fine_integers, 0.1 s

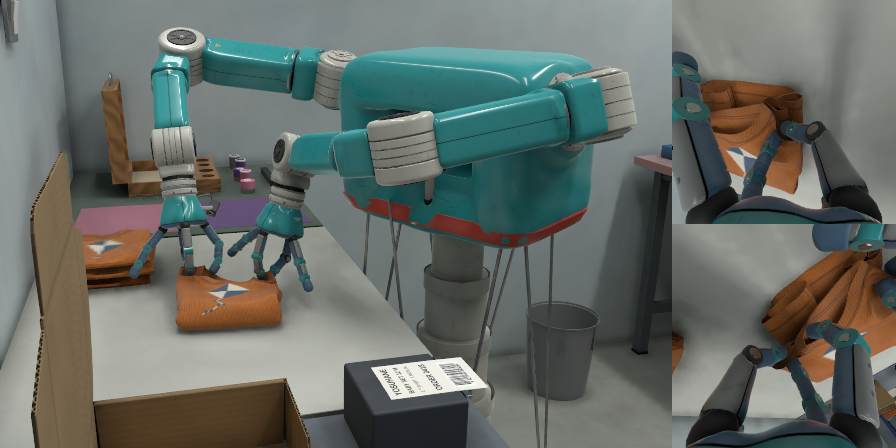R 450 -231 49, 12 31 -94, 44 83 33, 1, tips 0 -5 122, 40 0 123, 0 10 122, -90 0 113. L 346 -148 36, 30 -5 -95, -95 -11 -29, 1, tips 0 5 122, 96 0 108, 0 -9 123, -94 0 111. Base. Camera 1097 796 484, -67 -69 -28, -72 70 0
44982,-23097,4922,7200,29647,5232,66,0,-451,12156,3978,0,12301,0,955,12244,-9035,0,11282,34571,-14811,3570,-21928,19827,-3865,74,0,492,12193,9602,0,10818,0,-922,12278,-9364,0,11091,0,0,0

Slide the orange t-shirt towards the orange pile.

44906,-23111,4965,7270,29691,5164,0,0,101,11830,3944,0,12297,0,35,11764,-9009,0,11287,34568,-14824,3568,-21928,19828,-3864,0,0,-19,11823,9609,0,10810,0,47,11785,-9595,0,10852,3,-1,1
